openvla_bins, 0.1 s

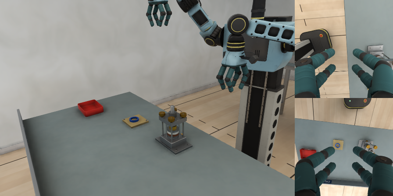R 53 -341 997, 6 93 37, 64 25 -73, 34, tips 19 -25 131, 19 25 131, -19 25 131, -19 -25 131. L 319 -46 828, 6 93 37, -88 23 -42, 34, tips 19 25 131, 19 -25 131, -19 -25 131, -19 25 131. Base. Camera 530, -6 -93 -37

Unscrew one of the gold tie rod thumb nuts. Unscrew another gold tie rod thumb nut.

128 129 128 128 128 128 77 128 128 128 128 128 128 128 128 128 128 128 128 128 128 128 128 128 128 77 128 128 128 128 128 128 128 128 128 128 128 128 128 128 128
